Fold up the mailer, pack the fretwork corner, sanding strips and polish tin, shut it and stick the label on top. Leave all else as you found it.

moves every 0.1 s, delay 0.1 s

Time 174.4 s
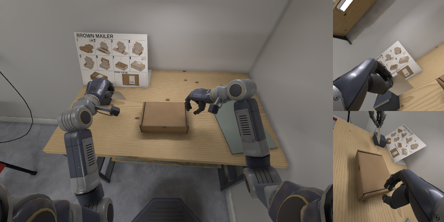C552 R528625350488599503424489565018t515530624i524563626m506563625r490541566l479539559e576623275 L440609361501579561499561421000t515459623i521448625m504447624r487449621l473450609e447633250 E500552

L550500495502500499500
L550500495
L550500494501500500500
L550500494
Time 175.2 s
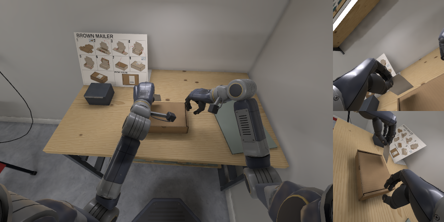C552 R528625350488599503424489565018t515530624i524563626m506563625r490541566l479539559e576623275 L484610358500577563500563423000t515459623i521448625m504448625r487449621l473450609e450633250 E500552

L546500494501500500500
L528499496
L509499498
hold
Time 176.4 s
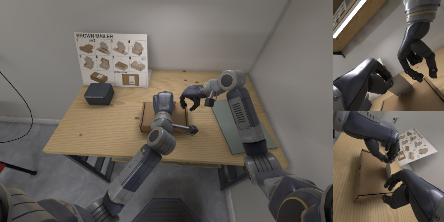C552 R523626355495600500413495550018t515530624i524563626m506563625r490541566l479539559e577617284 L500617353501571570500570429000t515460624i521448625m504448624r487449621l473450609e450633248 E500552

R482503515500486495500 L499519484507501500500t501489496i500508497m500505497l500501500
R472503509500491497500 L499518485505501500500i500508497
R462505503 L499518487503501500500
R460508500 L499518489m501505498
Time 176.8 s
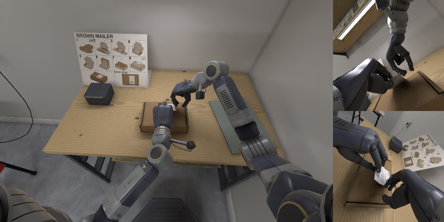C552 R512628360500600499406501534018t515530624i524563626m506563625r490541566l479539559e573610295 L500625347501565576498576435000t515460624i521449625m504449624r487449621l473451609e445633237 E500552

R465510500 L499517491
R479512500 L500510494
R493514499
R500515499
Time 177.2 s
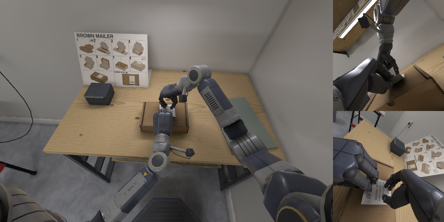C552 R501633361501600499406501534018t515530624i524563626m506563625r490541566l479539559e567610297 L500631344502564576498577436000t515460624i521449625m504449624r487449621l473451609e443633233 E500552

R501514499
R501510498
hold
Rt500499501 L500499500
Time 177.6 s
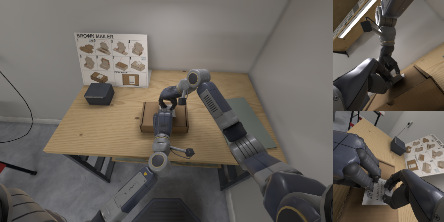C552 R500636361500600500406500535018t515531624i524563625m506563625r490541566l479539559e566611296 L500631344502564576498576436000t515460624i521449625m504449624r487449621l473451609e443633234 E500552

hold
Lt500492497i499506498m500503498
Lt500497499i500502499m500501499
Rm501501500 Lt500501500i500499500m500499500r500499500l500499500
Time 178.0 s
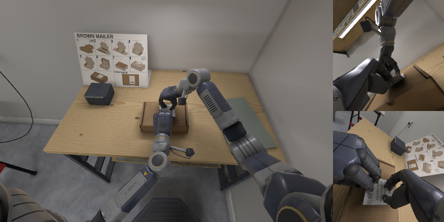C552 R500636361500600500406500535017t515531624i524563625m506563625r490541566l479539559e566611296 L500631345502565576498576436000t515460624i521449625m504449624r487449621l473451609e443633234 E500552

Lt500502500i500497500m500498500r500497500l500497500
Lt500503500i500496500m500496500r500496500l500496500
Lt500503499i500495500m500495500r500495500l500495500
Lt500509499i500489500m500489501r500488501l499487500
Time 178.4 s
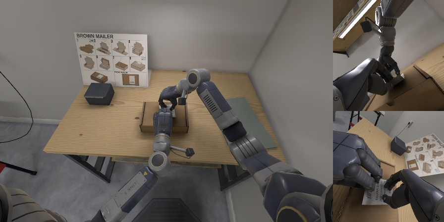C552 R500636361500600500406500535017t515531624i524563625m507563625r490541566l479539559e566611296 L500631345502564576498576436004t515465624i521446625m504446624r487446621l473448609e443633234 E500552

Rt499498502m499501501 Lt500510499m500490501r500490501l500489500
Lt500509500i500493500m500493501r500493501l500493500
Lr500497500l500494500
Rt499497500 L499499497
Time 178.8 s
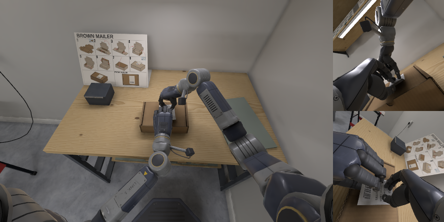C552 R500636361500600500406500535017t516531625i524563626m506564625r490541566l479539559e566611296 L500631345502564576498577436026t515476624i521435625m504436625r487435622l473436609e443633234 E500552

L499499490499499500500
L499499482t499499499
Rt498497500m500501500 L500499475498499500500t499499499
L499501473496499500500t500496500
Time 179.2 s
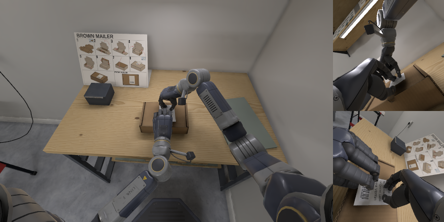C552 R500636361500600500406500535017t515531625i524563625m506563625r490541566l479539559e566611296 L500631340501565576499576435026t515476624i521435625m504435625r487434621l472432609e442633232 E500552

L499505470495499500500t500496501
Rm501501501 L499507468495499500500
L500505479496500500500
Ri500501500
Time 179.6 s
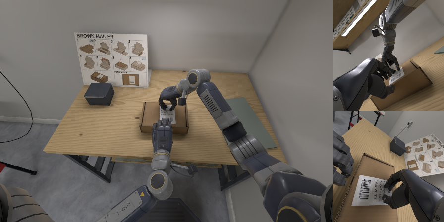C552 R500636362500600500406500535018t515530624i524563625m506563625r490541566l479539559e566611296 L500633327500570571500571430023t515472624i521435625m504435625r487434621l472432609e437631226 E500552

Rm500502501 L500500500
hold
Ri500502501
Rt499498501m500502502
hold
L501500501
Rm500503502
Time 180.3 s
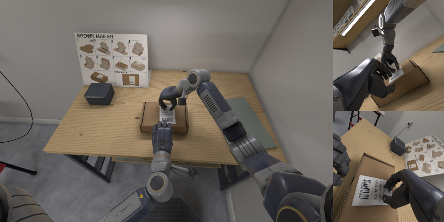C552 R500636362500600500406500535017t515530624i523563625m506563625r490541566l479539559e566611296 L500633326501571571500571429022t515472624i521435625m504435625r487434621l472432609e437631226 E500552

Ri501502500
hold
hold
R502508498 L500514503
R502506497 L500526506
